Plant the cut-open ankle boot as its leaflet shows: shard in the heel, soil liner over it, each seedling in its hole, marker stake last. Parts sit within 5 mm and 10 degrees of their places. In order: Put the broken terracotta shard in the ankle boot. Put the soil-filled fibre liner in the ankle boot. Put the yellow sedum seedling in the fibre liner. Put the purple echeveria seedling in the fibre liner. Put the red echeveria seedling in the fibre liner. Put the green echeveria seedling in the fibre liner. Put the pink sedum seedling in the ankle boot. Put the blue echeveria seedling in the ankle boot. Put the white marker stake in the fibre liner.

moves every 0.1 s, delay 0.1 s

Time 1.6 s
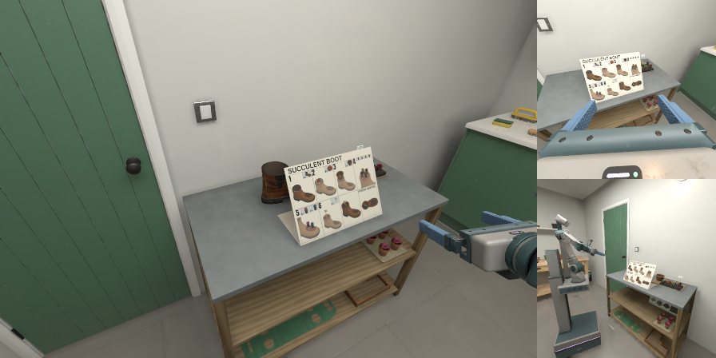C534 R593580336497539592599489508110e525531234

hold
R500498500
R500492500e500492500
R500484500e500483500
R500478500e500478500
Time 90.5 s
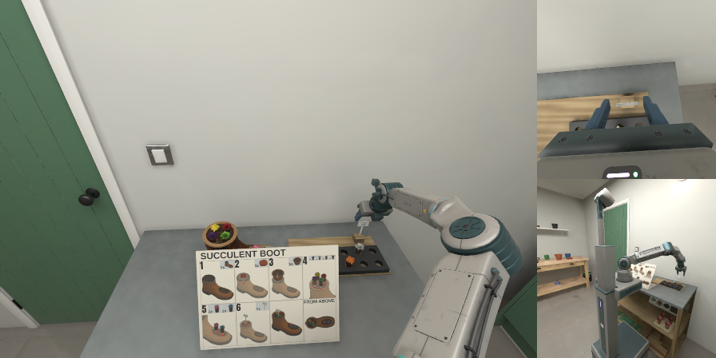C534 R604672437497589546600500505059e604589328

R500516500
R501513499
R500508499
hold
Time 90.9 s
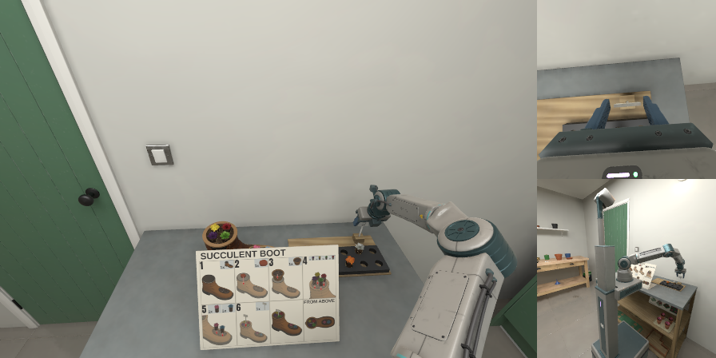C534 R604679437497589546600500505059e604592329

hold
R500499500500500500478
hold
hold
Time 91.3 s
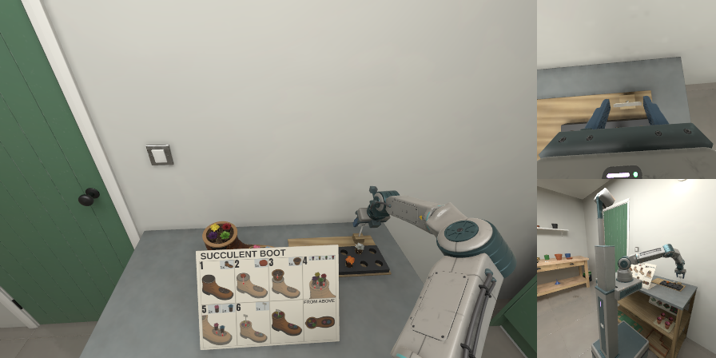C534 R604679437497589546600500505054e604593329

hold
R500498500
R500490500
R499479500500500500504
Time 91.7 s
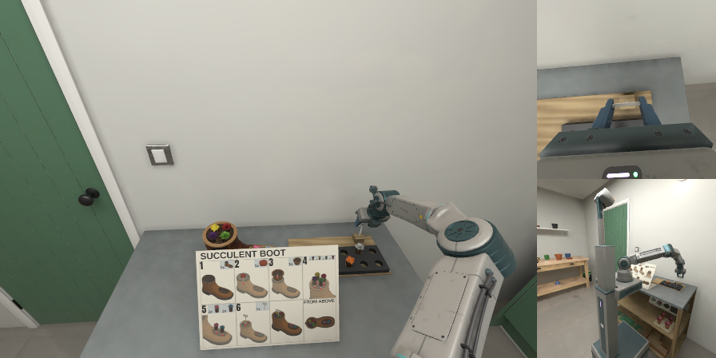C534 R604678437497589546600500505044e604592329

R495467499
R488460497
R474461494
R461466492499500500500
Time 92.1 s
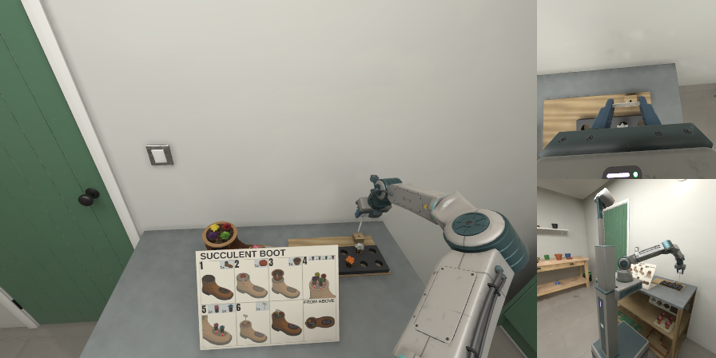C534 R600664436497589546600500505044e603585327

R453471491
R451475490499501500500
R450477490
R449479490499500500500
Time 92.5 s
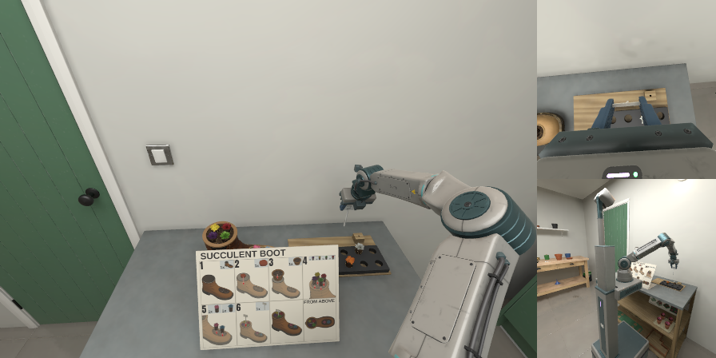C534 R580652432498589545600500504044e595570325

R449481490
R449482489
R448483489499500500500e469478498
R447484489e468480499
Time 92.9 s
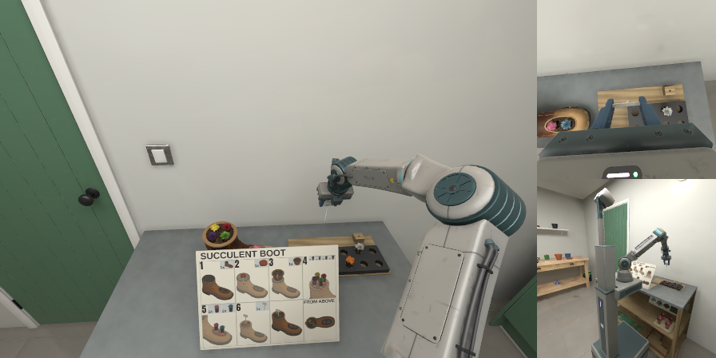C534 R557644427498590544600500505044e583559323

R447484490e471483499
R448485489e472486500
R448486489499501500500e472489500
R446487489
